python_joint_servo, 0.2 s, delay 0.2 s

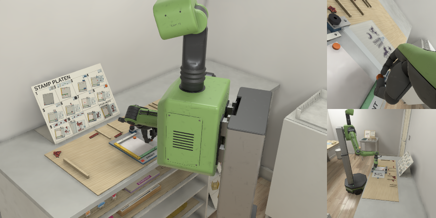R joints 3 38 81 -101 93, 345 -528 57, -19 0 -98, -24 -97 4, 3, tips 18 33 106, 18 59 108, 7 45 63, -10 43 56. Torso joints 809. Base. Camera -147 885 1067, 26 -83 -49, -95 -30 2
arm.servo_j([0.057, 0.665, 1.422, -1.768, 1.616])
arm.gripper.move(0.003)
arm.move_thumb(0.018, 0.033, 0.106)
arm.move_index(0.018, 0.059, 0.108)
arm.move_middle(0.007, 0.045, 0.063)
arm.move_ring(-0.010, 0.043, 0.056)
torso.move(0.809)
base.move(0.000, 0.000, 0.000)

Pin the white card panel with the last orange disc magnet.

arm.servo_j([0.049, 0.645, 1.365, -1.686, 1.619])
arm.gripper.move(0.000)
arm.move_thumb(0.019, 0.037, 0.104)
arm.move_index(0.019, 0.054, 0.106)
arm.move_ring(-0.010, 0.043, 0.055)
